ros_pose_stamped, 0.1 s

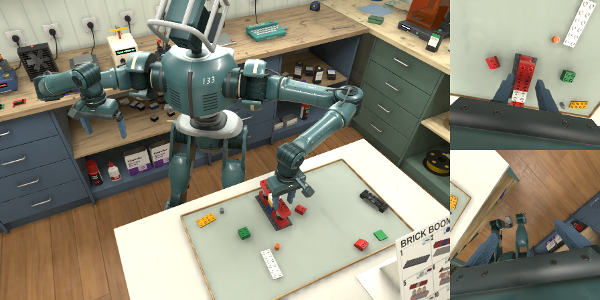R 345 -234 286, 0 0 -100, 0 -100 0, 110. L 395 354 115, 0 0 -100, 55 -83 0, 43. Base. Camera 1065 306 958, -71 -15 -68, -18 98 -2
right_pose: {position: {x: 0.3446, y: -0.2337, z: 0.2862}, orientation: {x: -1.000, y: 0.000, z: 0.000, w: 0.000}}
right_gripper: {position: 0.1100}
left_pose: {position: {x: 0.3951, y: 0.3545, z: 0.1148}, orientation: {x: 0.958, y: 0.287, z: 0.002, w: 0.001}}
left_gripper: {position: 0.0428}
base: {forward: 0.0000, left: 0.0000, turn_left: 0.000}

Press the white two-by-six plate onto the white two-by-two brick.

right_pose: {position: {x: 0.3448, y: -0.2338, z: 0.2859}, orientation: {x: -1.000, y: 0.000, z: 0.000, w: 0.000}}
left_pose: {position: {x: 0.4244, y: 0.3519, z: 0.1308}, orientation: {x: 0.959, y: 0.283, z: 0.002, w: 0.001}}
